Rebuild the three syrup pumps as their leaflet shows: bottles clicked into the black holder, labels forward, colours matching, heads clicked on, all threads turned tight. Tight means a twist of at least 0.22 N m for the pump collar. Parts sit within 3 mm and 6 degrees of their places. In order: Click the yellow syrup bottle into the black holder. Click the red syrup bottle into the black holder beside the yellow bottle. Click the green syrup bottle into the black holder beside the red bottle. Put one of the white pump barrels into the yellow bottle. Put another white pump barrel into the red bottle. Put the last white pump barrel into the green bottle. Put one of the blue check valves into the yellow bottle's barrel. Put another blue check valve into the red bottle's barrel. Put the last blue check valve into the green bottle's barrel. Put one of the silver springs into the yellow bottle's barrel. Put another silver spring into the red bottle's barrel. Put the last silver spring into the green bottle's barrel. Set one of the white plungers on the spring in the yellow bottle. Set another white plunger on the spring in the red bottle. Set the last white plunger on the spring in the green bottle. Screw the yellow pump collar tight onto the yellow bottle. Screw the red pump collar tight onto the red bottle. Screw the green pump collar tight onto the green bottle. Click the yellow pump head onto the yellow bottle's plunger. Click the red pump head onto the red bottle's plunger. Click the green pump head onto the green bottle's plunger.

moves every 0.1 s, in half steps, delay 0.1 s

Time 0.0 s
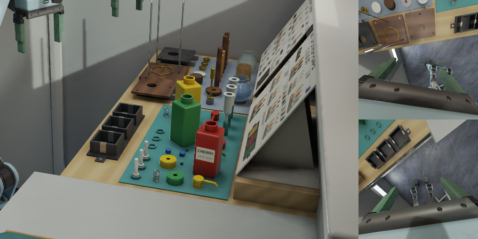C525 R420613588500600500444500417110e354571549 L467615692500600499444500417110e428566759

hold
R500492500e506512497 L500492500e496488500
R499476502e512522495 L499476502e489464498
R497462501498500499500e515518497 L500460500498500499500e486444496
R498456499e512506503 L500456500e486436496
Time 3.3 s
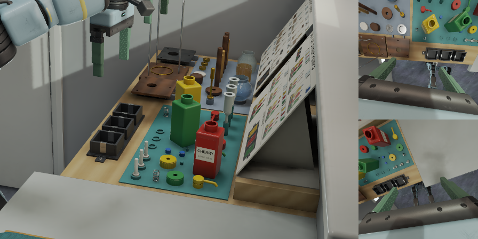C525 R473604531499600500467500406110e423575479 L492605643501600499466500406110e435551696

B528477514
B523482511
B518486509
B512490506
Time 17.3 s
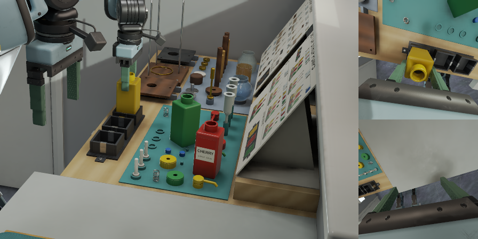C525 R453603475499600500471500404110e394572430 L474651623500600500481500402057e446591695

L500510500
L500512500
L500516500
L502522501500500500500
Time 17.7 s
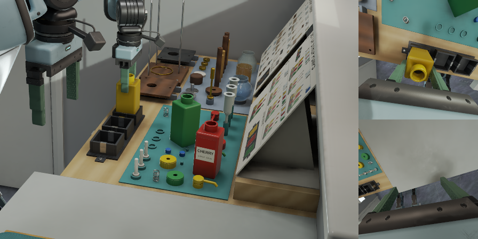C525 R453603475499600500471500404110e394572430 L474651623501600500481500402057e446591695

hold
L500518500
L500512500
L500508500
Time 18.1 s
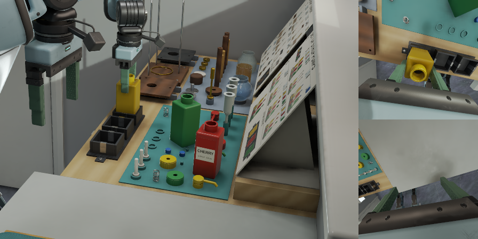C525 R453604475499600500471500404110e394572430 L474652623501600500481500402057e446591695

L500502500
L500498500
L500494500
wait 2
L500500500
hold
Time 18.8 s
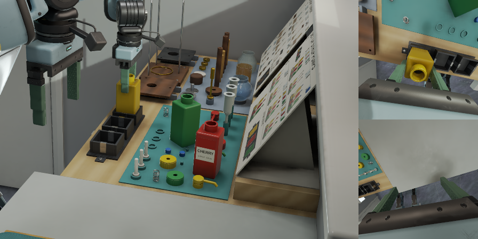C525 R453603475499600500471500404110e394572430 L474652623501600500481500402057e446591695

hold
hold
L500500500500500500515
hold
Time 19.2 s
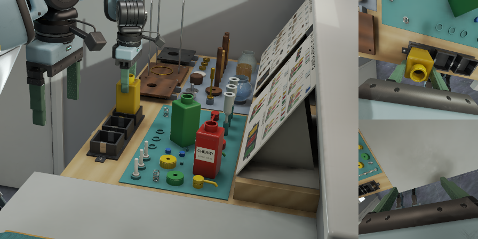C525 R453603475499600500471500404110e394572430 L474652623501600500481500402058e446591695

hold
hold
L500496500
L499480502
L500458500
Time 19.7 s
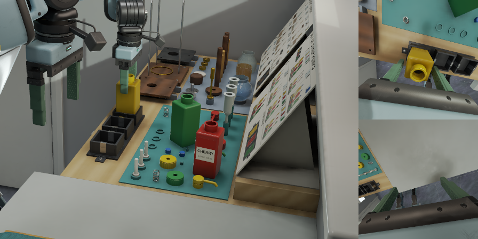C525 R453603475499600500471500404110e394572430 L474651623501600500481500402072e446591695

L502432497500498500500
L507414492500494500503
L521418475500486500500
L538436455502474501500
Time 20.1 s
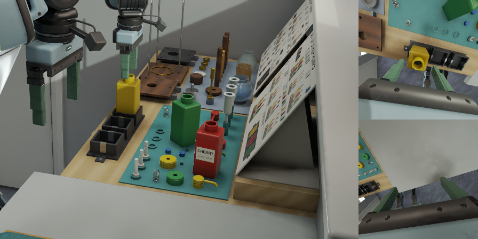C525 R453603475499600500471500404110e394572430 L475635622501600500484500401075e448587693

L556466431502458501500e573458433
L571488412500446500500
L578500404500442500500
L580504401500442500500
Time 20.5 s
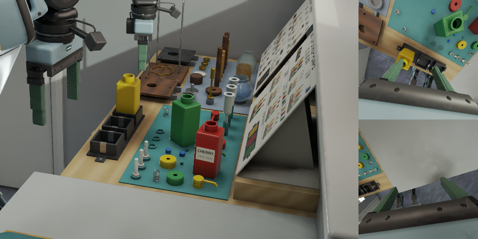C525 R453603475499600500471500404110e394572430 L486628609501600500511500401075e461580682

L581504399498440499500
L581504399499440497500e554484395
L581506399499440497500e547484386
L581506399499440497500e539492384
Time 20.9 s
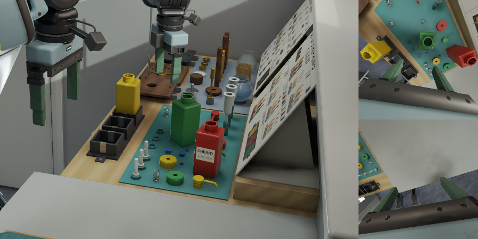C525 R453603475499600500471500404110e394572430 L503629587500600500553500415075e475577659

L583506400499440497500e531498377
L581508403499440497500
L570512414499446497500
L560516428499456497500
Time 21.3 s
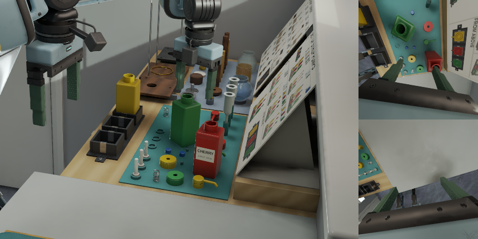C525 R453604475499600500471500404110e394572430 L520630566500600500585501447075e482576633

L541518452499472497500
L524516475498484499500
L511510493
hold
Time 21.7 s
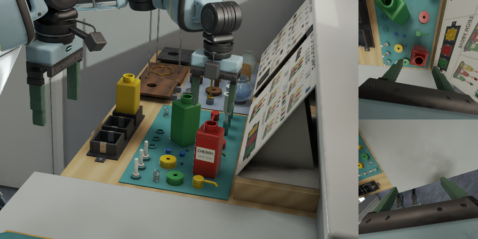C525 R453603475499600500471500404110e394572430 L529633554499600500595500469075e483580616

L500502500501500498500
hold
L500500500
hold
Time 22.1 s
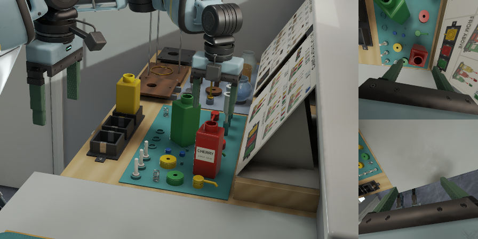C525 R453603475499600500471500404110e394572430 L529633554500600500595500469075e483580616

hold
L502500501
hold
hold
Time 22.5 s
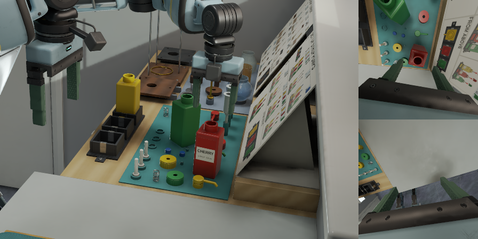C525 R453603475499600500471500404110e394572430 L529633554500600500595500469075e483580616

L500502500
L500514500
L498528499
L498538499
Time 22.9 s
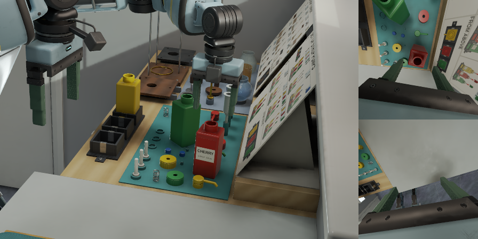C525 R453603475499600500471500404110e394572430 L529636554500600500595500469075e483581616

L498542499500502500500e502514501
L498544499
L498544496
L498542496
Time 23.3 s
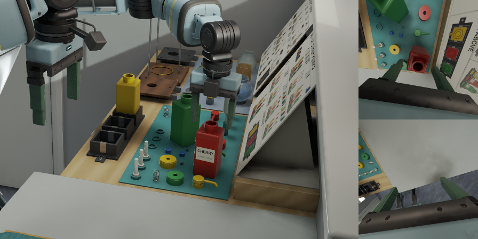C525 R453603475499600500471500404110e394572430 L529646554500600500595500468075e483585616

L499534497
L498526499
L500518500500500500472
L500508500
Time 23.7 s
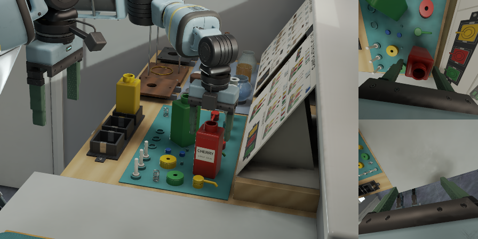C525 R453603475499600500471500404110e394572430 L529651553500600500595500468075e484588615

hold
hold
L500498500
L500486500
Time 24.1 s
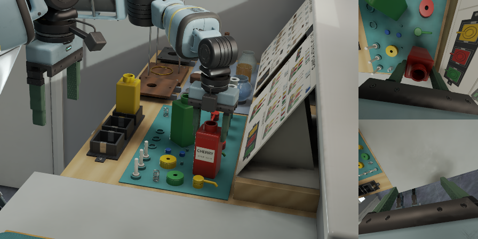C525 R453603475499600500471500404110e394572430 L529652553500600500595500468057e484589615

L496472502500504500500
L483456513500512500500
L467448525500522500500e499464550
L448454542499536502500e498464572
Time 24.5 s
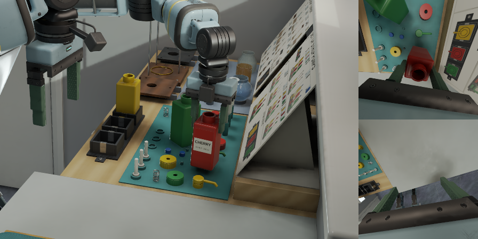C525 R453603475499600500471500404110e394572430 L525643556501600500591499460057e484583621

L429466556499548502500e493470593
L419474564499556502500e489478595
L413478567499560502500
L412486569501562503500
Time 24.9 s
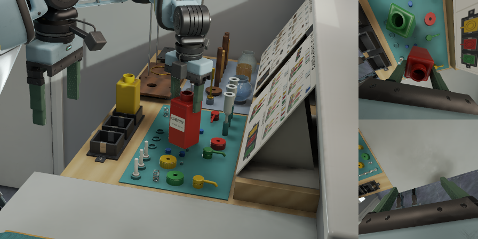C525 R453603475499600500471500404110e394572430 L509637569501600499569499427057e481578642

L412488572500562504500
L412494572497562505500e470504589
L414498573496562507500e465508588
L416502574493564508500e461514588
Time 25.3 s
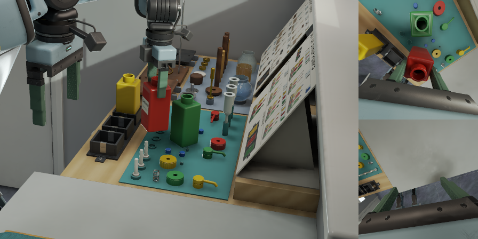C525 R453603475499600500471500404110e394572430 L490636584498600498529498404057e475579661

L417506572493562508500e456520585
L426512564492554507500e455520574
L440516553493546505500e458518561
L458516536495532504500
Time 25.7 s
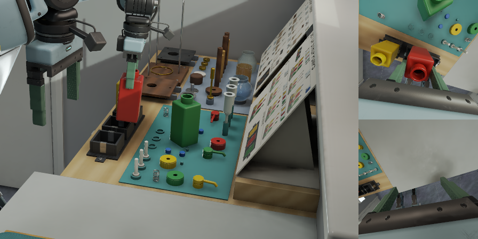C525 R453603475499600500471500404110e394572430 L475638598493600494489493401057e465583678

L476514521498518503500
L491510508
hold
hold
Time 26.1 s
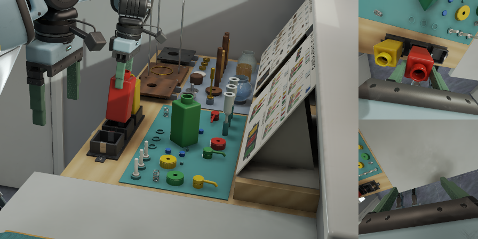C525 R453603475499600500471500404110e394572430 L472640601491599493481492402057e462585681

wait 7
L498500499
hold
hold
hold
L500502500
L500506500501500498500
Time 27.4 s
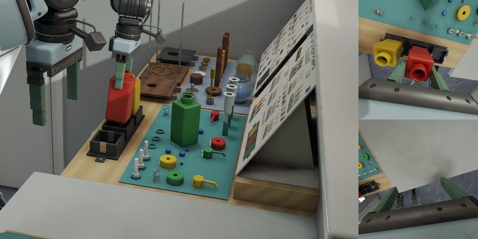C525 R453603475499600500471500404110e394572430 L472640601491599493481492402057e463585681

L499510502
L499510502
L502508501
L503506502
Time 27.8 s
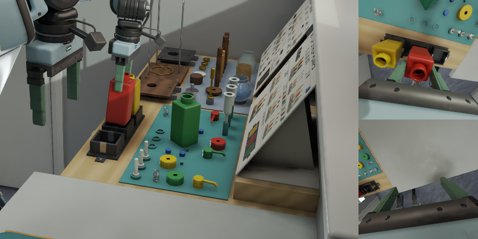C525 R453603475499600500471500404110e394572430 L472642601492599494481492402057e463586681

L507506504
L505506503
L503508502
L500508500500500496500
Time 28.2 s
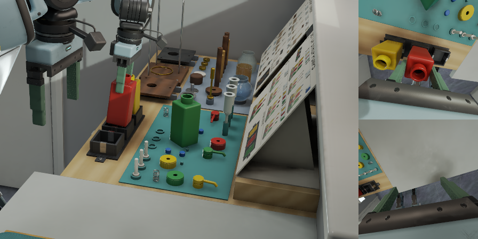C525 R453603475499600500471500404110e394572430 L472644602491599494481492402057e462586681

L499508497502500492500
L498508496504500493500
L498508496504500493500
L496508495504500493500
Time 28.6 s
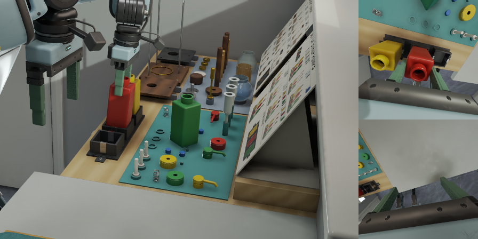C525 R453603475499600500471500404110e394572430 L471645601494600495481494402057e463587680

L496508495504500493500
L496508495503500495500
L497508498503500495500
L497508498503500495500
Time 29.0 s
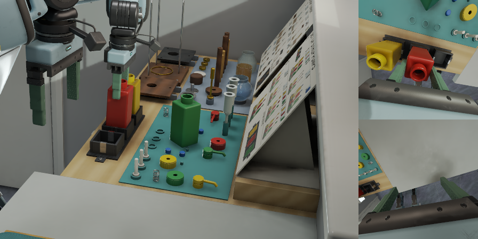C525 R453603475499600500471500404110e394572430 L470647600499600499481498402057e465587678

L497510498503500495500
L497510498
L498510499
L500512500
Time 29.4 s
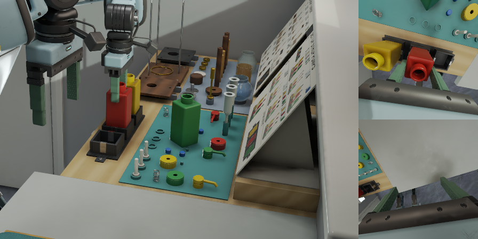C525 R453603475499600500471500404110e394572430 L470649600501600500481500402057e466587677

L500512500
L500510500
L500510500
L500512500
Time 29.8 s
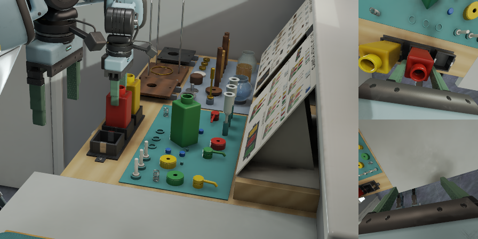C525 R453603475499600500471500404110e394572430 L470651600501600500481500402057e466588677

L500516500
L502522501
L502524501
hold
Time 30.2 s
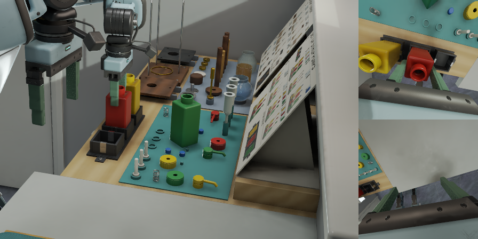C525 R453603475499600500471500404110e394572430 L470652600501600500481500402057e466589677

L502516501
L502512501
L502508501
L503502499
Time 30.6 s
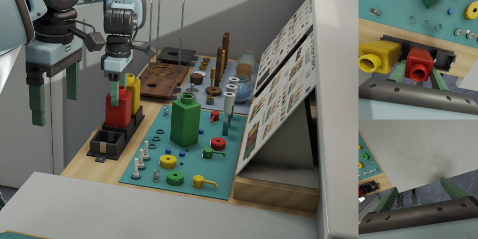C525 R453603475499600500471500404110e394572430 L470652600501600500481500402057e466589677

L503498499
L503496499
hold
hold
L500500500500500500500
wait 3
L500500500500500500515
hold
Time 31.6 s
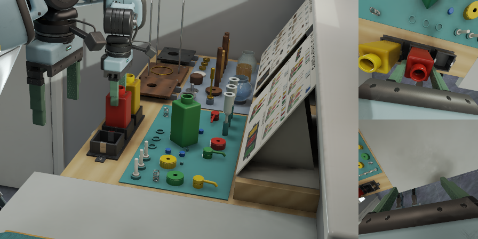C525 R453603475499600500471500404110e394572430 L469652600502600500481500402057e466589677

hold
hold
L500496500
L502482501
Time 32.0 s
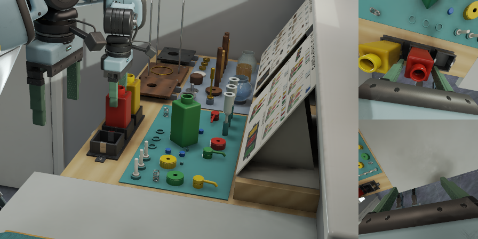C525 R453603475499600500471500404110e394572430 L469652600502600500481500402072e466589677

L503462499
L503438499500502500500
L505420499500508500500
L515424497500522500500
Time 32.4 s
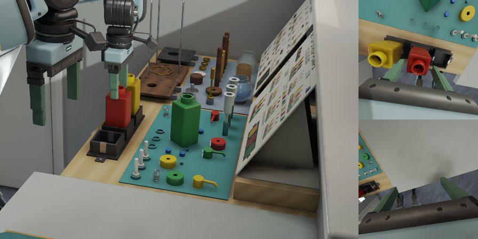C525 R453603475499600500471500404110e394572430 L470641600502600500479500402072e465584677

L531440495502542501503
L546468492501566503500e508486486
L558490492501582503500e511496485
L565502491500592500500e514506483
